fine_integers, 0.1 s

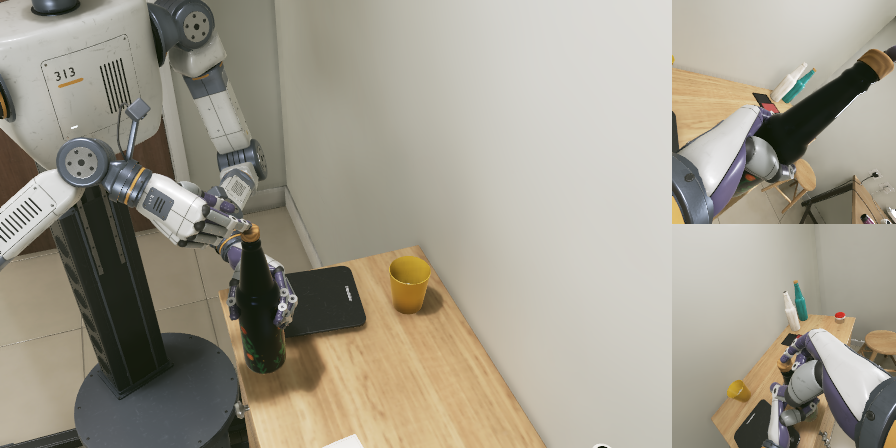R 525 5 362, 15 79 -59, 98 -17 2, 22, tips 15 21 124, 16 71 126, 6 43 74, -10 41 66, -21 39 60. L 563 -8 192, 64 -74 -20, -76 -65 3, 57, tips 9 -16 124, 18 -90 126, 3 -86 125, -13 -91 122, -29 -95 107. Base. Camera 1207 -421 1004, -56 52 -64, 68 73 -1
52523,452,36171,-18206,-15465,-9445,2174,1474,2052,12390,1620,7124,12562,602,4328,7434,-981,4073,6570,-2104,3924,5981,56329,-764,19202,19096,-8437,15315,5702,876,-1566,12443,1814,-8968,12630,347,-8567,12531,-1273,-9082,12162,-2861,-9544,10655,0,0,0

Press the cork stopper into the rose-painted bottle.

52419,653,36954,-18286,-15405,-9101,2333,1461,2065,12388,1120,7624,12562,599,4330,7445,-983,4067,6486,-2166,3935,5936,56212,-746,19568,19260,-8587,15244,4177,1734,-4707,11872,1992,-7233,12725,369,-8291,12479,-1273,-9182,12162,-2774,-9376,10716,-2,-3,0
